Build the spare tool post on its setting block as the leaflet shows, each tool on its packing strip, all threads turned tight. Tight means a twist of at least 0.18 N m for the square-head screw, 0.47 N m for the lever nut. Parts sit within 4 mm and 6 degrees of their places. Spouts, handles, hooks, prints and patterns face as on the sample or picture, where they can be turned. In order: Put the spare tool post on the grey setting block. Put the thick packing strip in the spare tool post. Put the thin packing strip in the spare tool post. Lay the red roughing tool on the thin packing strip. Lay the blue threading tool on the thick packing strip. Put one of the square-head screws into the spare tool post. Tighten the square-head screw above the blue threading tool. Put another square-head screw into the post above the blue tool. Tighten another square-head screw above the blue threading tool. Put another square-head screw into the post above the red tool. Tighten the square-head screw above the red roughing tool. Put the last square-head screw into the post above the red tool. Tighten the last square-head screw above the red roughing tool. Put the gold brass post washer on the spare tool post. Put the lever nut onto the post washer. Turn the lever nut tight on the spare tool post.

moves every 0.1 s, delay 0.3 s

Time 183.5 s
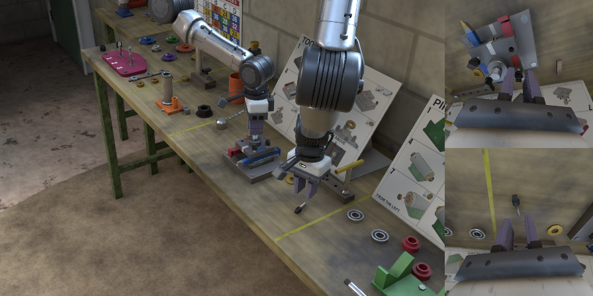C533 R551694495500600500424500565024e544589438 L523682551500600500482500598020e463606598

L501500500501445500500
L500500499500444500500e492486456
L499500500500448499500
L500499501501467499500
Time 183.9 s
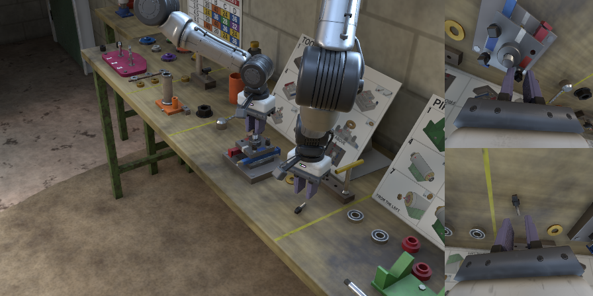C533 R552694495500600500424500565024e544589439 L523682552500600500415500553020e455602581

hold
L501500500500499500500
L500500500500500500488
hold
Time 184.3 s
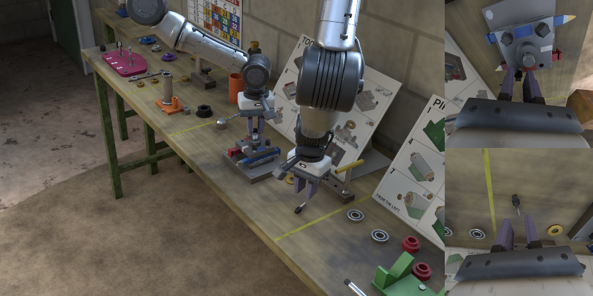C533 R551694495500600500424500565024e544589439 L523682551500600500401500484020e452596565

hold
hold
hold
hold
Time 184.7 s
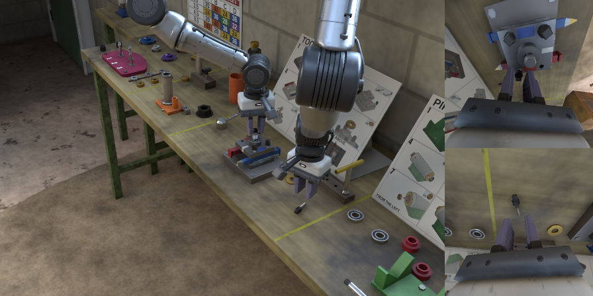C533 R551694495500600500424500565024e544589439 L523682551500600500401500484018e452596564

L500500500500504500497
L500500500500524500500e501508522
L500500500500544500500
L500500500500554500500
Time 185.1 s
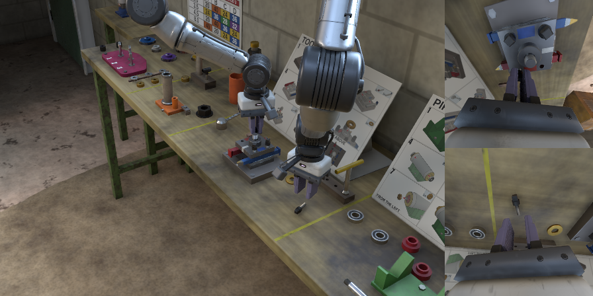C533 R552694495500600500424500565024e544589439 L523682551500600500401500484009e452596564

L500500500500556500500e511515546
L500500500500556500500
L500500500500556500500
L500500500500556500500
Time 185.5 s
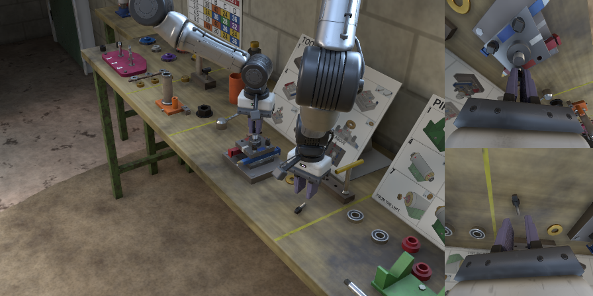C533 R552694495500600500424500565024e544589439 L523682551500600500407500537009e454601577

L500500500500556500500e523508538
L500500500500556500500
L500500500500556500500
L500500500500556500500
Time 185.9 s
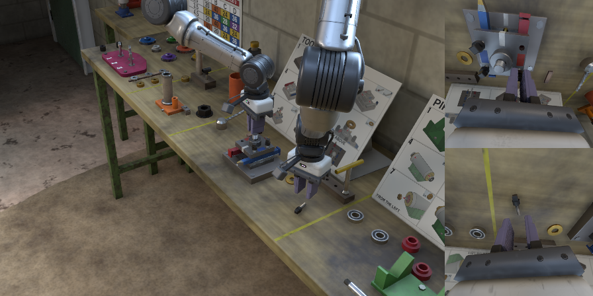C533 R552694495500600500424500565024e544589438 L523682551500600500466500594009e461606595

L500500500500556499500e531503529
L500500500500555499500
L500500500500556500500
L500500500500556500500
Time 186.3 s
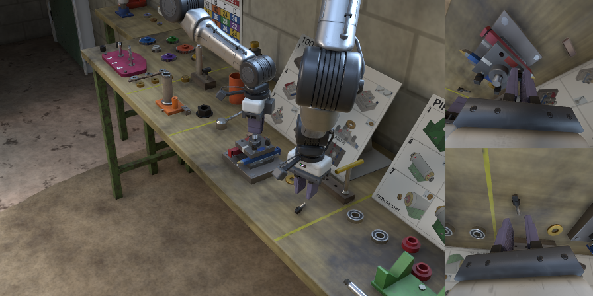C533 R552694495500600500424500565024e544589438 L523682551500600500547500588009e472608609

L500500501500556500500
L500500500500556500500e539497517
L500500500500555500500
L500500500500555499500
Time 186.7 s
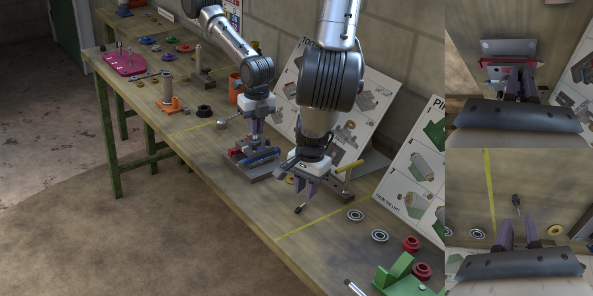C533 R552694495500600500424500565024e544589438 L523682551500600499597500525009e486608619

L500500500500556499500
L501500500500556500500
L501500500500552500500e544491502
L501500500500533500500
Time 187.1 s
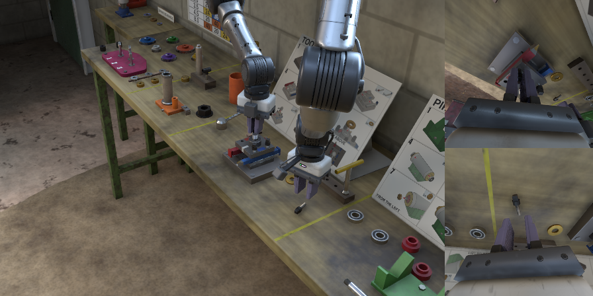C533 R552694495500600500424500565024e544589438 L523683551500600500584500445009e502607625

hold
hold
L501500500
L501500500500499499511
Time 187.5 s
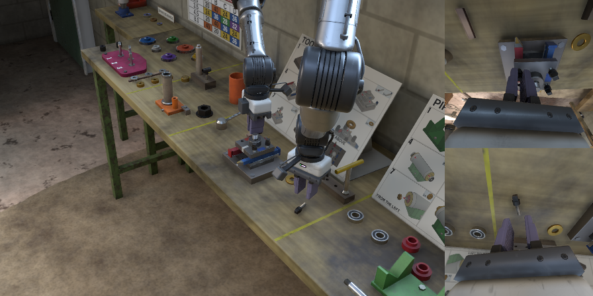C533 R552694495500600500424500565024e544589438 L523683551499600500529500404009e519603626

hold
L501500500500499500500
hold
hold
hold
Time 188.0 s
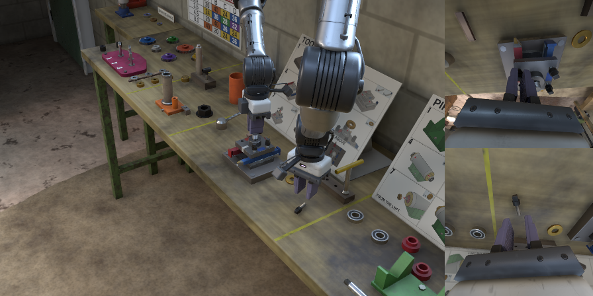C533 R552694495500600500424500565024e544589438 L523683551500600500527500404009e519603626

L501500498500496500500
L501500499500478500500
L500499499500458500500
L498499499500449500500
